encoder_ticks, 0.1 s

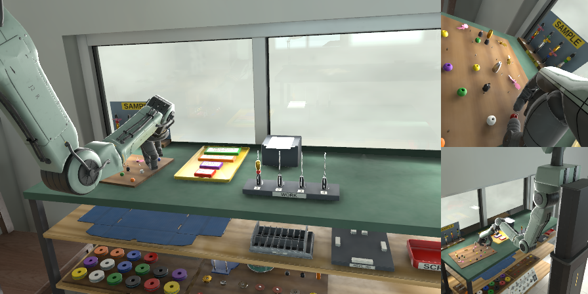R joints 6 13 92 31 -78 -49, 632 62 11, 4 5 -100, 72 69 6, 6, tips 22 38 128, 24 74 131, 8 52 89, -14 48 80. Torso joints 672. Base. Camera -364 -591 466, 88 35 -32, 35 -94 -6
2115,2201,3090,2397,1158,1493,6,22,38,128,24,74,131,8,52,89,-14,48,80,672,0,0,2048

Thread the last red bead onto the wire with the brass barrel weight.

2115,2201,3091,2397,1159,1493,3,22,41,129,24,71,131,8,52,90,-14,48,80,672,0,0,2048
